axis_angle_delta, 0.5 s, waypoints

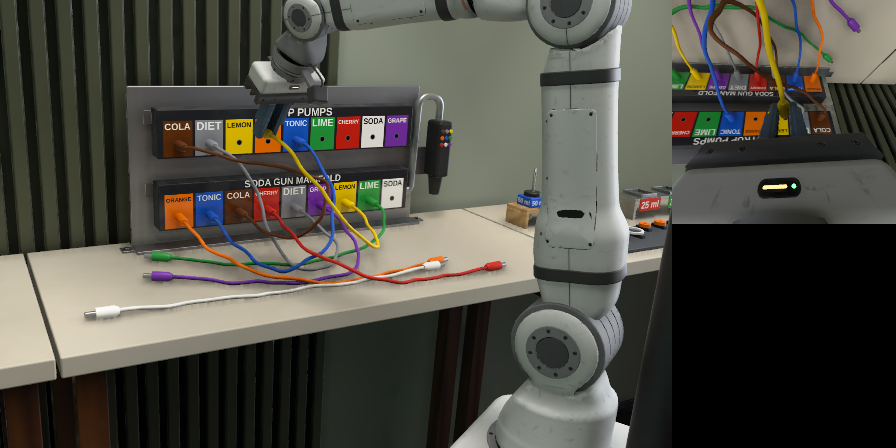R 591 -40 239, 53 -18 -83, 32 95 0, 14. Base. Camera -146 845 421, 53 -80 -28, -82 -57 5

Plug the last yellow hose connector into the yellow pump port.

position: 6.6 -4.0 -3.4; rotation: 0.15 0.41 -0.90 10.6; gripper: 0.0
base: 0.0 0.0 0.0
